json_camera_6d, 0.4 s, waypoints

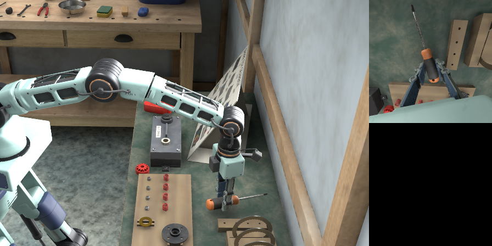R 117 230 1464, -3 83 56, 32 54 -78, 32. Base. Camera 1051, 3 -83 -56
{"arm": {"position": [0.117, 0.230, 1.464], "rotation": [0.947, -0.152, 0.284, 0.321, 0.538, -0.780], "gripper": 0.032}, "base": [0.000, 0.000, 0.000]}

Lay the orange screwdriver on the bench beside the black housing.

{"arm": {"position": [0.082, 0.152, 1.441], "rotation": [0.948, -0.152, 0.279, 0.316, 0.538, -0.781], "gripper": 0.023}, "base": [0.000, 0.000, 0.000]}
